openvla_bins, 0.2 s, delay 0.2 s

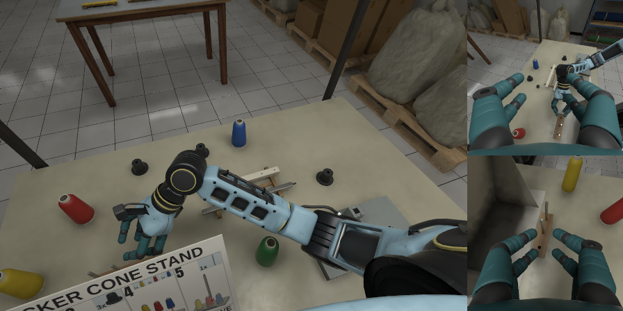R -216 194 495, -59 74 32, -54 -66 53, 22, tips 19 -19 131, 19 19 131, -19 19 131, -19 -19 131. L -293 -48 251, 67 -12 73, 62 63 -47, 62, tips 19 39 131, 19 -39 131, -19 -39 131, -19 39 131. Base. Camera 638, 0 -63 -78

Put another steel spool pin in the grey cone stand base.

128 128 128 128 128 128 51 128 128 128 128 128 128 128 128 128 128 128 128 128 128 128 128 128 128 142 128 128 128 128 128 128 128 128 128 128 128 128 128 128 128
